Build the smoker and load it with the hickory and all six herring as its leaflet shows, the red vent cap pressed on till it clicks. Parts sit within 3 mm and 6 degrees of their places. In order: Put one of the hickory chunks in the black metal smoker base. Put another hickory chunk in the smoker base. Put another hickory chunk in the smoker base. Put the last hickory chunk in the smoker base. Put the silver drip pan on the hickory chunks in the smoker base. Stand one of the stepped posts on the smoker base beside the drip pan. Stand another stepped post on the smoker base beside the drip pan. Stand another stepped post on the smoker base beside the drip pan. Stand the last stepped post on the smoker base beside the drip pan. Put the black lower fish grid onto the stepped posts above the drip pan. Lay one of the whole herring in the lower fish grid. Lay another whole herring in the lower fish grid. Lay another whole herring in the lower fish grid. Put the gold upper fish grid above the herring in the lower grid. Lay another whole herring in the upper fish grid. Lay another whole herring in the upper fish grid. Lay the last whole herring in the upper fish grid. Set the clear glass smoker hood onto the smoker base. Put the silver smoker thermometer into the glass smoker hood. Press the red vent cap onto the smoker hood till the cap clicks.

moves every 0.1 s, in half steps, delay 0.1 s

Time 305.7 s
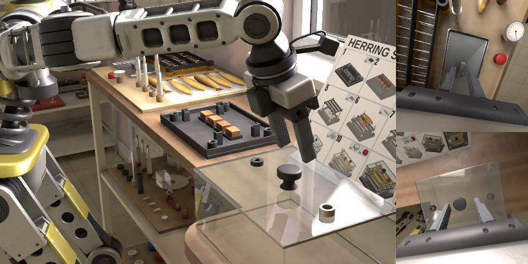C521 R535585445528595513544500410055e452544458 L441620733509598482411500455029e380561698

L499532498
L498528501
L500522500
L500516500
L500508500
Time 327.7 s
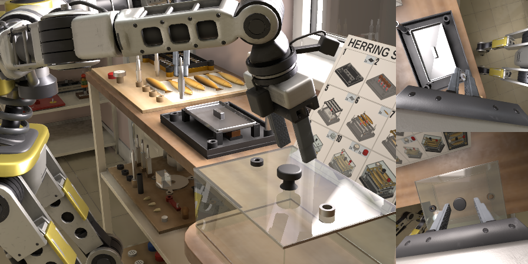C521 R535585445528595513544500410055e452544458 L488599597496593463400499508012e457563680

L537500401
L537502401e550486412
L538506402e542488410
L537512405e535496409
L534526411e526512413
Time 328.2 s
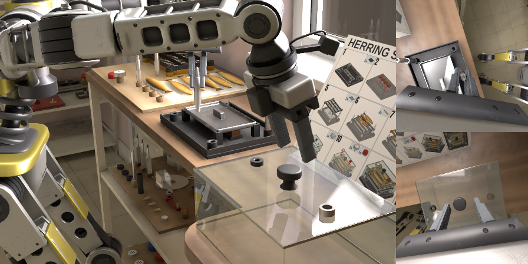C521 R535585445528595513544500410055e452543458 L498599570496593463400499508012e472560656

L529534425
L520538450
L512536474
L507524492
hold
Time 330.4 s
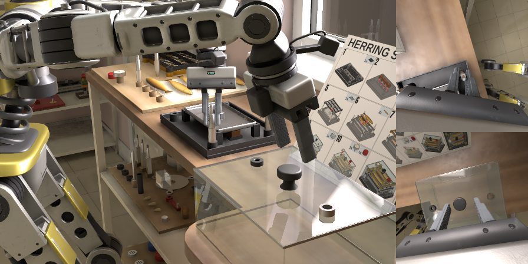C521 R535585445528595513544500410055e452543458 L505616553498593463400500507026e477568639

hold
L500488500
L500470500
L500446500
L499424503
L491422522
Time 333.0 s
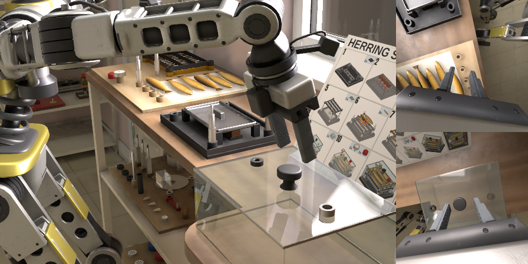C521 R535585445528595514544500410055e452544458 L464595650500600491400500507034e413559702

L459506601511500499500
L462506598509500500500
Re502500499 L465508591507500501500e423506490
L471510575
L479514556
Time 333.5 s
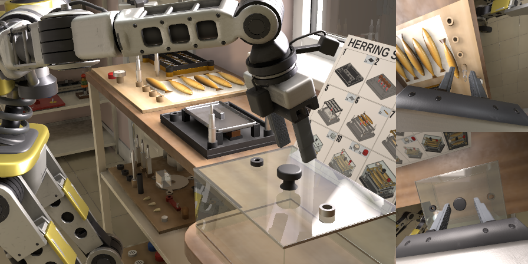C521 R535585445528595514544500410055e452544458 L453597676500600499400500508034e387559700

L488512533
L496506513
L499502503502500499500
L500500500
hold
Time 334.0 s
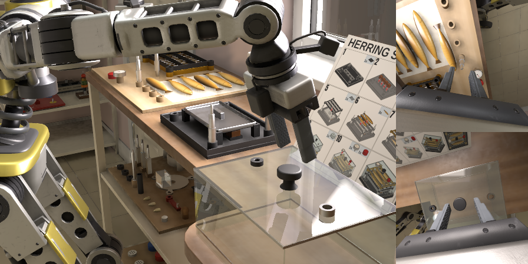C521 R535585445527595513544500410055e452544458 L450599684500600500400500508034e381560699

L502516499
L501544497
L499560498
L500560500
L500550500
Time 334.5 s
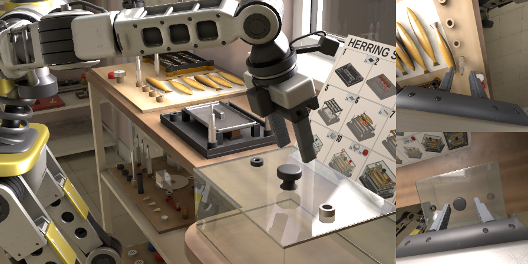C521 R535585445528595513544500410055e452544458 L450607684500600500400500508034e379559698

L500536500
L500524500
L500512500
L500506500
hold
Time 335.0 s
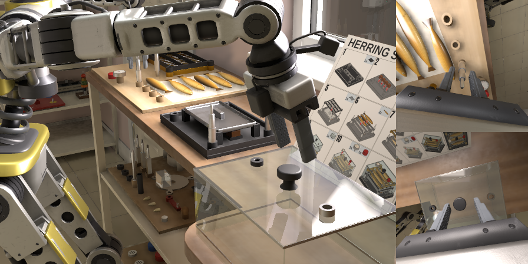C521 R535585445528595513544500410055e452544458 L450616684500600500400500508034e379558698

hold
L500500500500500500466
hold
hold
hold
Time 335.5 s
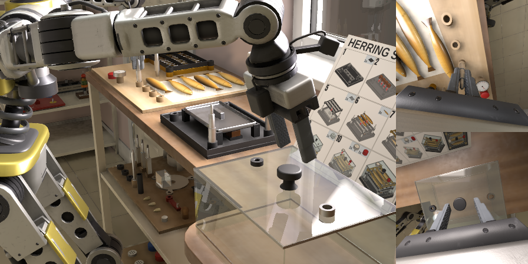C521 R535585445528595513544500410055e452544458 L450616684500600500400500508013e379558698

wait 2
L500480500e503510501
L504460496
L522452478
L541454457
L560466441
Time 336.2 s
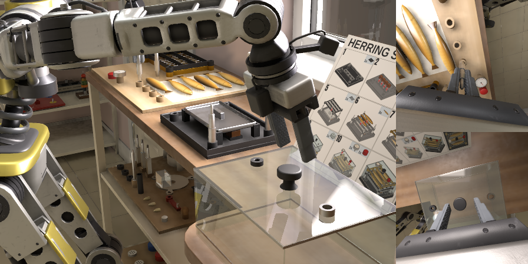C521 R535585445528595513544500410055e452543458 L452609682500600500400500508013e382559699

L570482431
L575492426
L576496424
L578500423
L576502424
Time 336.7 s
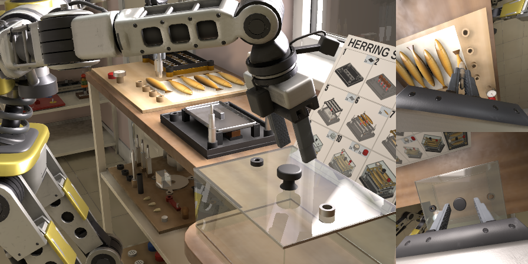C521 R535585445528595513544500410055e452543458 L470604664500600500400500508013e410559702

L577502425
L577502425e604498461
L576504424e599496452
L574506425e592498447
L574508425e587502441
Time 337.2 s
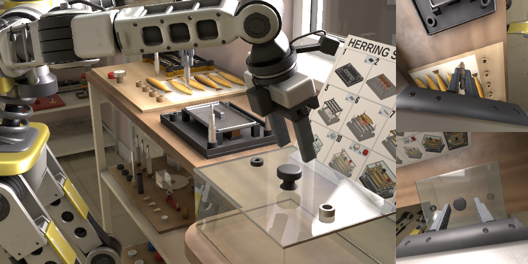C521 R535585445528595513544500410055e452543458 L491605644500600500400500508013e439560693

L575508426e581502434
L572508430e570502435
L565510438e560502436
L548514453e542502450
L533514468
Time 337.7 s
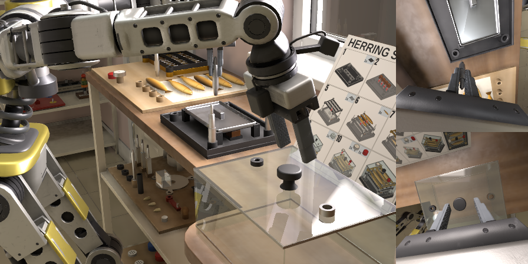C521 R535585445528595513544500410055e452544458 L511607626500600500400500508013e460560676

L517510485
hold
hold
hold
L500504500
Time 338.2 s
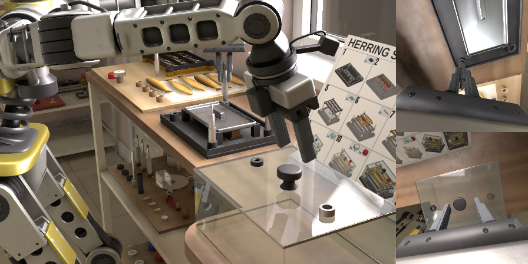C521 R535585445528595513544500410055e452544458 L515610621500600500400500508013e464561672

L500510500
L498516501
L498518501
L500520500
L500522500
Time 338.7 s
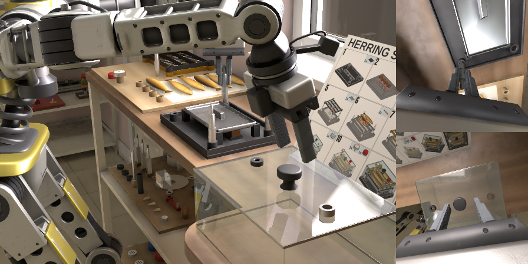C521 R535585445528595513544500410055e452544458 L515613622500600500400500508013e464562672

L500518500
L500514500
hold
hold
L500502500500500500514
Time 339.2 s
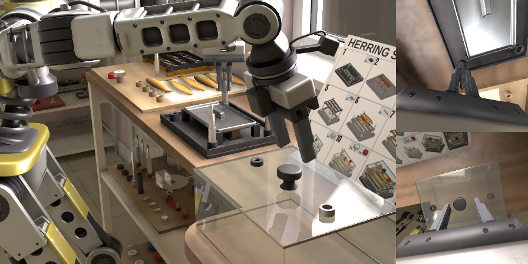C521 R535585445528595513544500410055e452543458 L515616622500600500400500508013e464564672

hold
hold
hold
L500496500
L500480500
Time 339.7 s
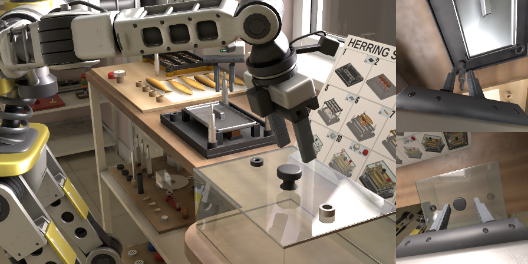C521 R535585445528595513544500410055e452544458 L515617622500600500400500508027e464564672

L500458500
L500432500
L496416506
L484420530
L467434559501500502508
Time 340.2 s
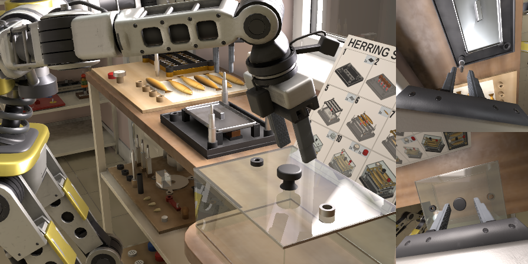C521 R535585445528595513544500410055e452544458 L515601623501600500400501508027e464558672

L456456581
L449474591
L447488594
L447494594
L447498594
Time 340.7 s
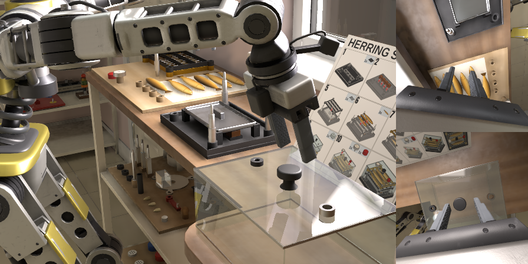C521 R535585445528595514544500410055e452544458 L501592645500600500400500508035e449555687

L448500596
L449504595
L448506593
L447506594
L447504594
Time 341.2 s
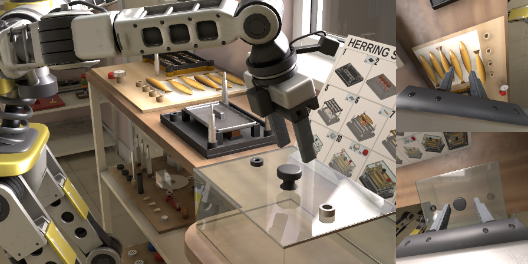C521 R535585445527595514544500410055e452544458 L487593670500600500400500508035e426558699

L447506594
L448508593
L449508595500500500500
L448508593
L450512588
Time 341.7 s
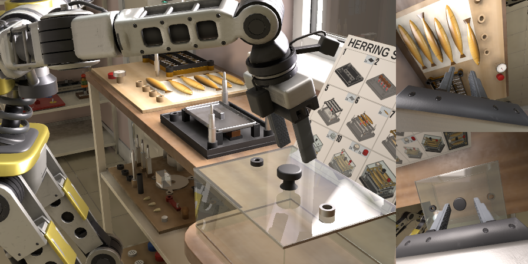C521 R535585445528595514544500410055e452544458 L472595695500600500400500508035e405559702

L456514581e453504499
L466516562e468506498
L479516542e479504499
L488510522e489500501
Le496500502
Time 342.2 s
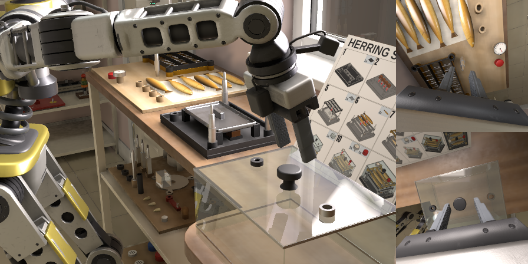C521 R535585445528595513544500410055e452544458 L462599711500600500400500508035e393560702

hold
hold
L501530497
L501558497
L499566498
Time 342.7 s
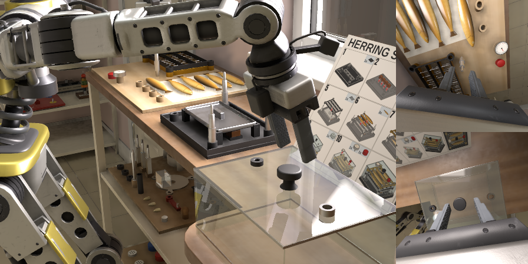C521 R535585445528595513544500410055e452544458 L462603711500600500400500508035e392560701

L500556500
L500544500
L500530500
L500518500
L500508500
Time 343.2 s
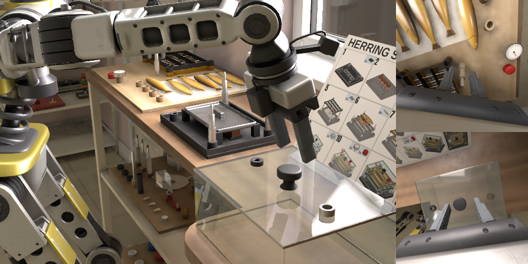C521 R535585445528595513544500410055e452544458 L462615711500600500400500508035e391559701

hold
L502500499
L502500499500500500466
hold
hold
hold
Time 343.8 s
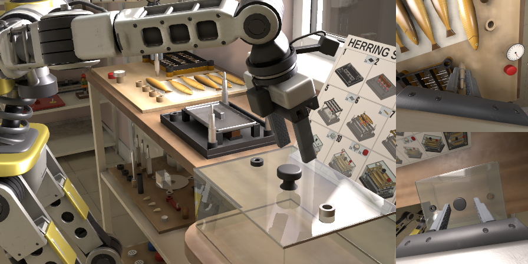C521 R535585445528595513544500410055e452544458 L462616711500600500400500508013e391559701

hold
hold
L500480500
L499460494
L503450467
L510454435
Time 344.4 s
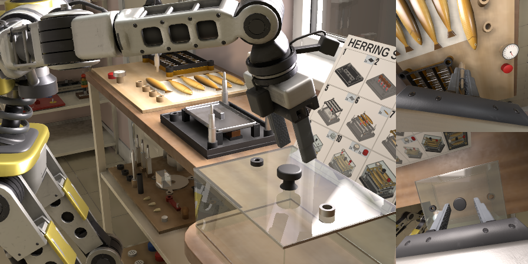C521 R535585445528595513544500410055e452544458 L462610710500600500400500508012e391559701

L514468408
L516482394
L516492389
L516496389
L517500388
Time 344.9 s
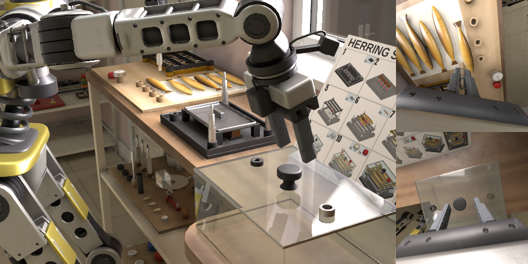C521 R535585445528595513544500410055e452544458 L467604684500600501400500508012e397559702

L517500388
L516502389
Re500500500 L516502389e581496488
L517504391e589492482
L518502390e597494474
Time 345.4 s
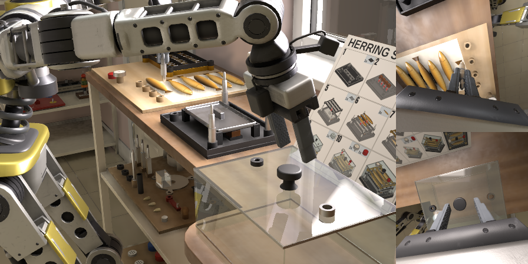C521 R535585445528595513544500410055e452544458 L472605654500600501400500508012e416560701

L516504389e602494462
L516506389
L516506389
L517508391
L517508395
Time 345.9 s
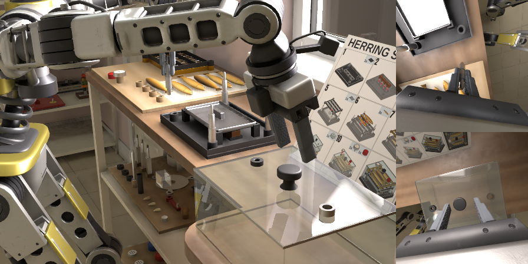C521 R535585445528595513544500410055e452543458 L477606625500600501400500508012e443558691

L514510403
L510514428
L507516452
L503510476
hold
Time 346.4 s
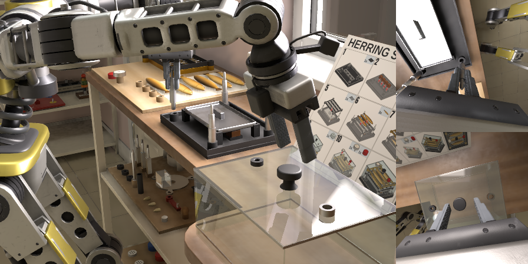C521 R535585445528595513544500410055e452543458 L481609605500600500400500508012e461559675

hold
hold
L500500500
hold
L500506500
L500512500
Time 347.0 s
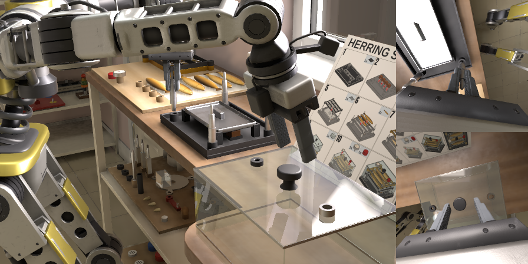C521 R535585445528595513544500410055e452543458 L481610605500600500400500508012e462560674

L500516500
L500518500
L500520500e500502500
L500522500
L500518500
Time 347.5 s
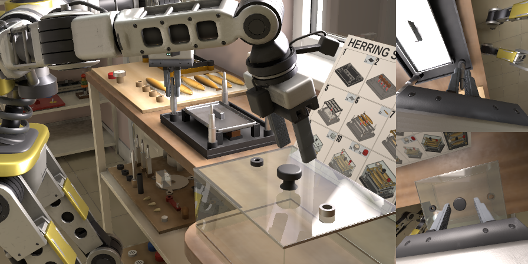C521 R535585445527595513544500410055e452544458 L481614605500600500400500508012e462561674

L500512500
L500506500
hold
hold
L500504500500498500514
hold
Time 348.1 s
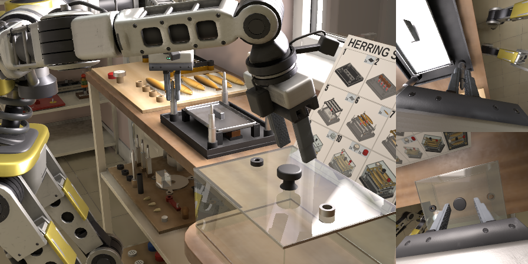C521 R535585445528595513544500410055e452544458 L481616605500600500400500508012e462562674

hold
hold
L500488500
L500470500
L500446500
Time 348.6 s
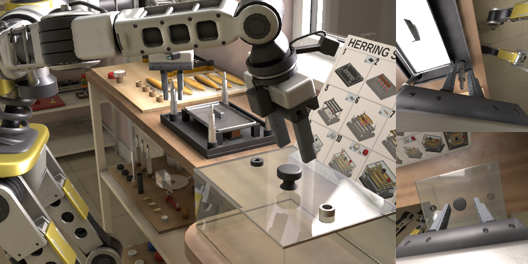C521 R535585445528595513544500410055e452544458 L481615605500600500400500507026e462562674

L499424503
L499424525
L501446564500498500500
L500474594500494500535
L499492606500490500500
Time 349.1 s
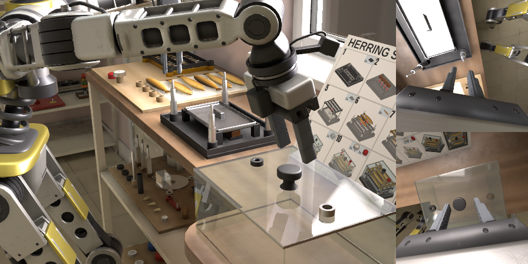C521 R535585444528595514544500410055e452544458 L481599614500600500400500506026e458555679

L500502607500488500500
L500506607501488502500
L499510608501488502500e415504549
L500510607502488499500
L500510607502486499500
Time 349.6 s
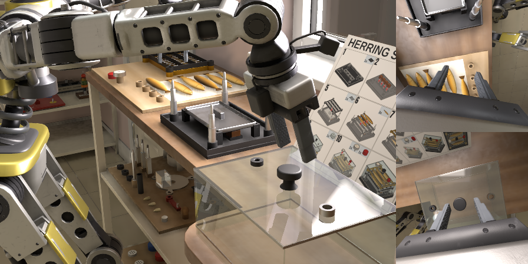C521 R535585445528595514544500410055e452544458 L480600642500600500400500495061e435557695

L500514607500486500500
L500514607500486500500
L500514607502488499500
L500512607502488499500
L499512606501486502500
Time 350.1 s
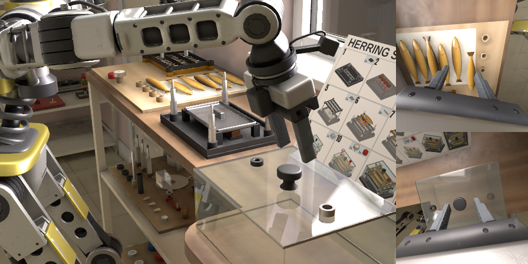C521 R535585445528595514544500410055e452543458 L479604671500600500401500483061e416559701

L501514605501486502500
L502514606502488499500
L500514607502488499500
L499512606500486500500
L499514606500486500500
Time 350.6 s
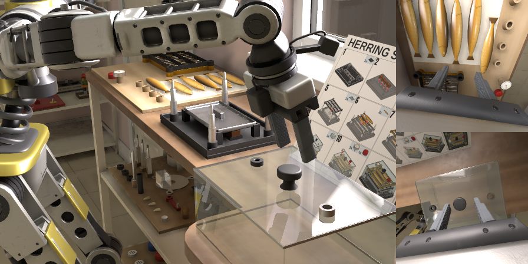C521 R535585445528595514544500410055e452543458 L478607700500600500404500471061e407560702

L502514606502486499500
L502516606502488499500
L501518605502488499500
L502518602502490499500
L501518596502492499500
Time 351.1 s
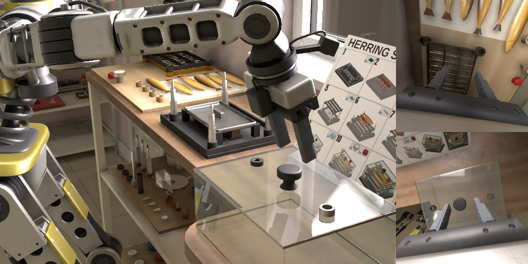C521 R535585445528595513544500410055e452543458 L478612728500600500409500460061e410560702

Re500502500 L501520578502494499500e543500492
L502522557e539500494
L503514532e524502495
L502508513e510502497
Le502500499
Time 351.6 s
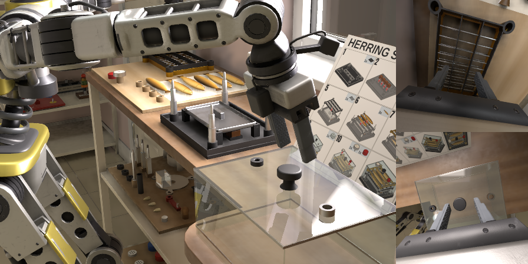C521 R535585445528595513544500410055e452544458 L477616744500600500410500457061e419561701

hold
hold
L502514499
L504530498
L504534498
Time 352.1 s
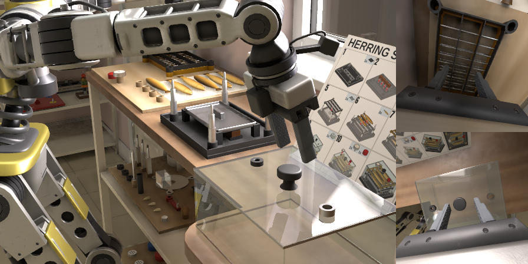C521 R535585445528595513544500410055e452544458 L477618744500600500410500457061e420561701

L501530497
L499522498
L500516500
L501508502
L500504500
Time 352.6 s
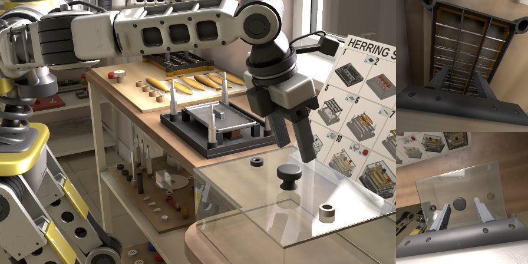C521 R535585445528595513544500410055e452544458 L478625744500600500410500457061e420563700

hold
hold
L500500500498500501460
L500500500498500501460
L502500499500500500460
L502500499500500500490
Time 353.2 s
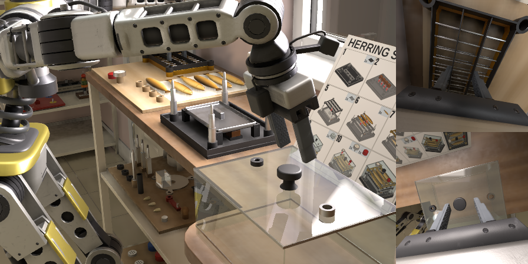C521 R535585445528595513544500410055e452544458 L478625744500600500410500457047e421563700

L500500500501500502490
L500500500501500502490
hold
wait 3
L501480497
L502460490
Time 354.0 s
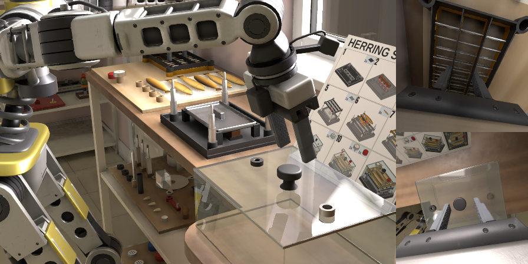C521 R535585445528595513544500410055e452544458 L478625744500600500410500457048e421563700

L506444468
L511440441
L515446419
L517456404
L519466396
